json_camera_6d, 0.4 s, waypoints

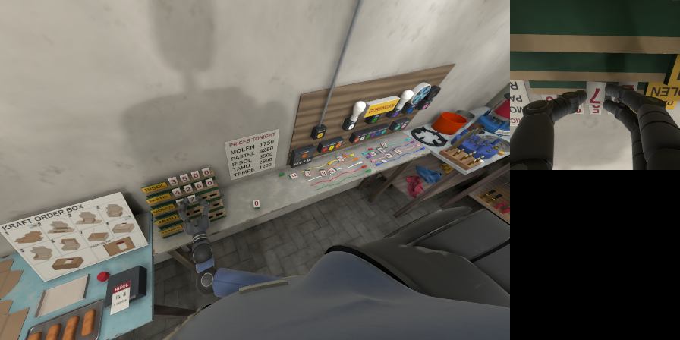R -309 154 843, -37 -73 58, -93 25 -28, 28, tips 0 -25 175, 15 26 177, -15 26 177. Base. Head -21 49. Camera 885, 0 -66 -75
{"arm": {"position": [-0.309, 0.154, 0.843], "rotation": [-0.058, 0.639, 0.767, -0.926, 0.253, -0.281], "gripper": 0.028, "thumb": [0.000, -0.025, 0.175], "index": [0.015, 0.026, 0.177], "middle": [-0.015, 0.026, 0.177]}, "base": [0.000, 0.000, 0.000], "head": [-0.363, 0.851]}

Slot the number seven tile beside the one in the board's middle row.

{"arm": {"position": [-0.309, 0.157, 0.846], "rotation": [-0.057, 0.639, 0.767, -0.926, 0.254, -0.281], "gripper": 0.029, "thumb": [0.000, -0.026, 0.176], "index": [0.015, 0.028, 0.177], "middle": [-0.015, 0.028, 0.177]}, "base": [0.000, 0.000, 0.000], "head": [-0.363, 0.851]}
